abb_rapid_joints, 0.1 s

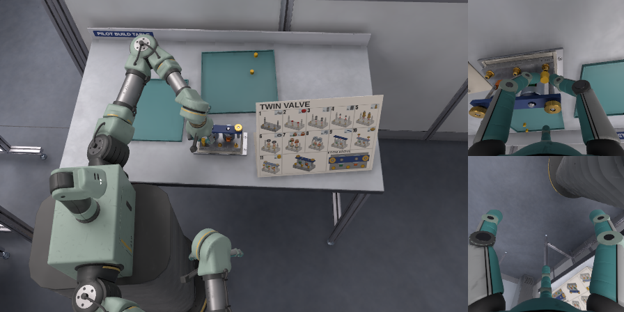R joints 105 37 -77 126 -111 125 139, 355 -140 185, 0 0 -100, 0 100 0, 142, tips 0 -82 147, 71 41 147, -71 41 147. L joints 119 74 -113 138 -125 115 -140, 324 359 85, 4 13 -99, -96 -26 -7, 80, tips 0 14 148, 16 -9 148, -97 -56 127. Torso joints 333. Base. Camera 412 -413 1436, 1 45 -89, 100 -7 -2
T_ROB_R: MoveAbsJ [104.6,37.1,-76.7,126.4,-110.9,124.9,139.1], vmax, fine, tool0;
T_ROB_R: g_MoveTo 142.1;
T_ROB_R: Set_thumb [0.0,-81.8,146.7];
T_ROB_R: Set_index [70.7,40.8,146.7];
T_ROB_R: Set_middle [-70.7,40.8,146.7];
T_ROB_L: MoveAbsJ [118.6,74.0,-112.7,138.4,-124.6,114.5,-139.7], vmax, fine, tool0;
T_ROB_L: g_MoveTo 80.5;
T_ROB_L: Set_thumb [0.0,13.9,148.0];
T_ROB_L: Set_index [16.2,-9.5,148.1];
T_ROB_L: Set_middle [-97.1,-55.9,127.2];
Set_torso [333.0];
Set_base [0.0,0.0,0.0];

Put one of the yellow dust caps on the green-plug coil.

T_ROB_L: MoveAbsJ [117.2,76.3,-112.7,138.5,-124.6,111.6,-139.9], vmax, fine, tool0;
T_ROB_L: g_MoveTo 77.0;
T_ROB_L: Set_thumb [0.0,11.6,146.6];
T_ROB_L: Set_index [14.1,-7.1,146.4];
T_ROB_L: Set_middle [-98.2,-56.4,126.7];
Set_base [-0.1,0.0,0.0];
